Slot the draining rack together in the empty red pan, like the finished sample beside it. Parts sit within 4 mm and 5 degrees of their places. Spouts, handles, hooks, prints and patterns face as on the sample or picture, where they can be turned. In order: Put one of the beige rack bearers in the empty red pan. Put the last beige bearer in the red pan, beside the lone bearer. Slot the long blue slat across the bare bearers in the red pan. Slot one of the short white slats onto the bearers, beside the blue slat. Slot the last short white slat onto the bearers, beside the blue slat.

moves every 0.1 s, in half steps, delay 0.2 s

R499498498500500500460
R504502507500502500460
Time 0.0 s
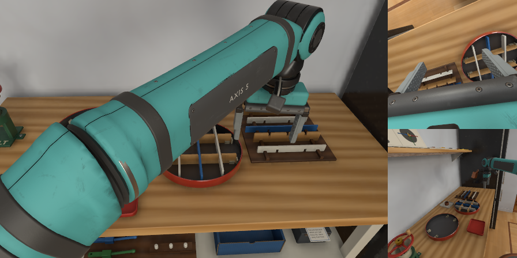C539 R543600359500600500400500505110

R513508520500506500460
R524516535500518500460
R533520545500530500461
R536524551500540500500
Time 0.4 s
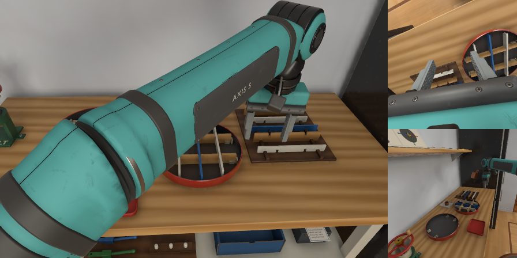C539 R545601361500600500400500507058

R537526552500544500500
R537526552502546499500
R537526552502546499500
R537526552502544499500
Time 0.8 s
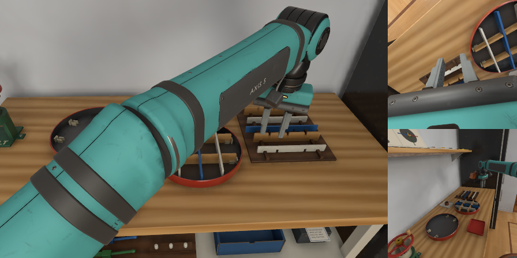C539 R552606371500600499405500531030

R537526552500544500500
R539526551500544500500
R539526551500546500500
R537528552499546498500
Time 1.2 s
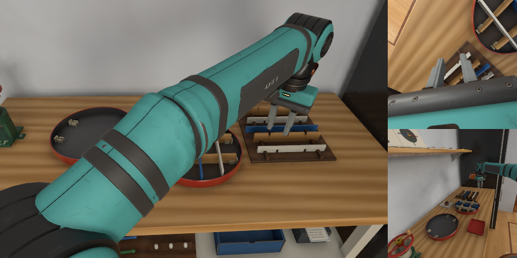C539 R559611380500600500417500556030

R537528552499544498500
R537530552502544499500
R536530551502544499500
R535530549502544499500
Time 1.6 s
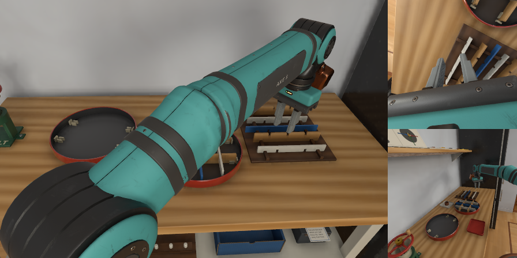C539 R566616390500600499436501577030

R536530551500544500500
R536530551500544500500
R536532551500546500500
R535534549500544500500
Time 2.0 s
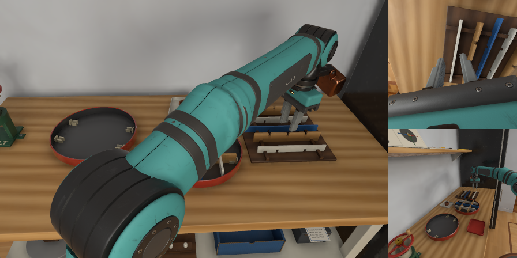C539 R573622399500600500460500592030

R535534549500542500500
R532532544500534500500
R525524536501522497500
R515514521
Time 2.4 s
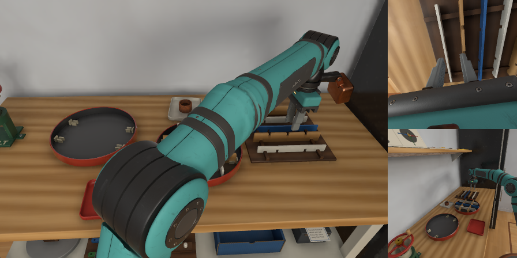C539 R579629409499600500486500599030

hold
R500498500500500500500
hold
hold
